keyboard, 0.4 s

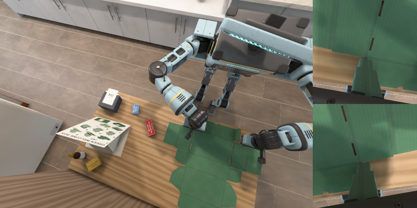R 155 875 162, 4 100 -4, -95 5 32, 0. L 432 874 66, -7 100 -1, -94 -6 33, 0. Base. Camera 1771, -7 94 35, 100 7 0

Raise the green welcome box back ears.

R> a64 f17 s68 k3 j3 L> d7 f16 s94 k4
